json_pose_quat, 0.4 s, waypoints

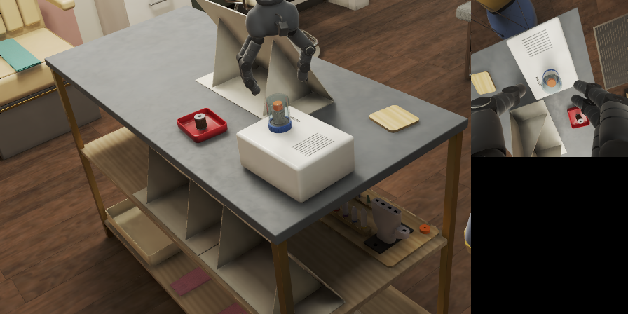R 633 133 228, 1 1 -100, 54 84 1, 88, tips 0 -56 176, 15 55 178, -15 54 178. Base. Camera -237 979 844, 65 -52 -55, -69 -72 -14
{"arm": {"position": [0.633, 0.133, 0.228], "rotation": [0.002, 0.281, 0.960, 0.005], "gripper": 0.088, "thumb": [0.000, -0.056, 0.176], "index": [0.015, 0.055, 0.178], "middle": [-0.015, 0.054, 0.178]}, "base": [0.000, 0.000, 0.000]}

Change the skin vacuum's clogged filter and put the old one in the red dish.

{"arm": {"position": [0.578, 0.120, 0.267], "rotation": [0.000, 0.281, 0.960, 0.002], "gripper": 0.090, "middle": [-0.015, 0.056, 0.178]}}
